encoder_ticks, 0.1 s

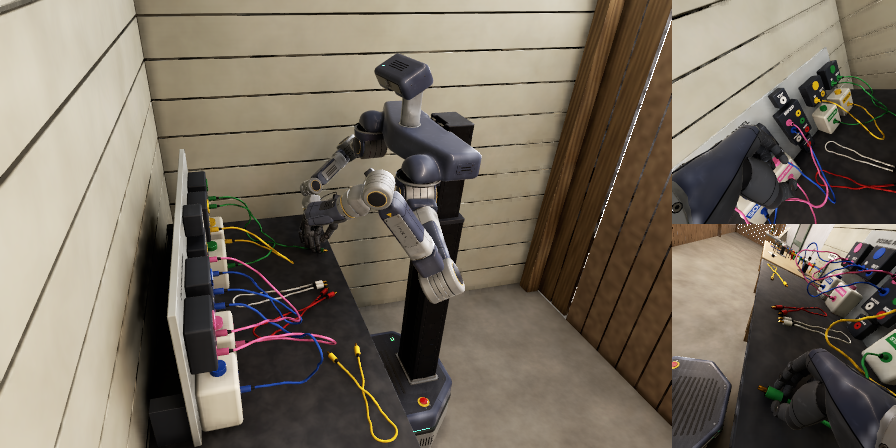R joints 87 64 -123 115 85 -46 -40, 293 -147 16, -14 12 -98, 41 91 5, 12, tips 15 30 125, 24 58 125, 6 56 125, -10 40 66, -21 39 60. L joints 79 76 -36 99 101 -98 -4, 406 341 386, 12 -25 -96, -88 43 -22, 12, tips 15 -28 124, 16 -66 125, 6 -44 75, -10 -40 66, -21 -39 59. Torso joints 600. Base. Camera 621 1329 1014, -22 -83 -51, -97 25 2
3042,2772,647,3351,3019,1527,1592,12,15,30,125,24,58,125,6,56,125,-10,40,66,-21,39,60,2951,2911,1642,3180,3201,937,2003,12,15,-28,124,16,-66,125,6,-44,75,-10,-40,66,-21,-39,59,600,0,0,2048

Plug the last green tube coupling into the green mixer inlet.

3042,2771,646,3349,3019,1527,1590,0,17,52,118,22,48,122,5,49,122,-10,40,63,-20,39,57,2951,2911,1642,3180,3201,937,2003,12,15,-28,124,15,-66,125,6,-44,75,-10,-40,66,-21,-39,59,600,0,0,2048
